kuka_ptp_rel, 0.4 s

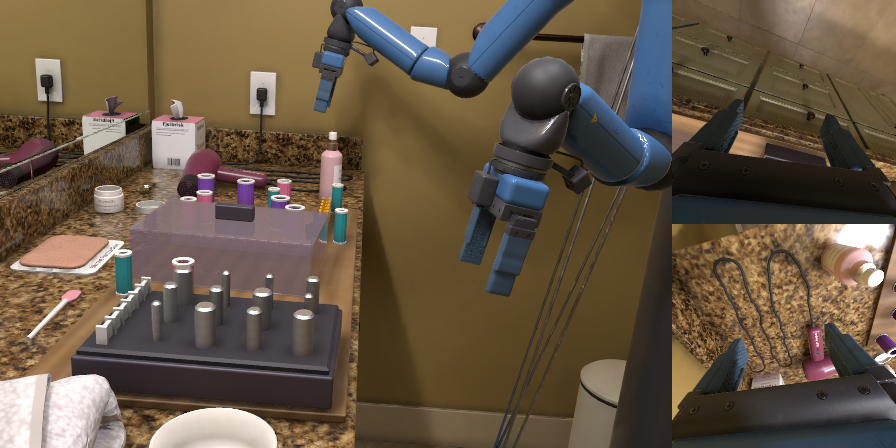R joints 21 31 89 4 -109 -20, 600 -404 203, 20 0 -98, 0 100 0, 94. L joints 44 -12 127 7 -106 -30, 313 408 114, 19 4 -98, -20 98 0, 94. Torso joints 795. Base. Camera 450 1199 399, 6 -95 -29, -100 -8 6

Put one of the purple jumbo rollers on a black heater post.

R: PTP_REL {A1 -0.34, A2 0.10, A3 -0.15, A4 -0.22, A5 0.04, A6 0.23}
L: PTP_REL {A1 0.14, A2 0.38, A3 -0.58, A4 0.06, A5 0.03, A6 -0.12}
SET_base({forward 34.6, left 41.2, turn_left 0.43})
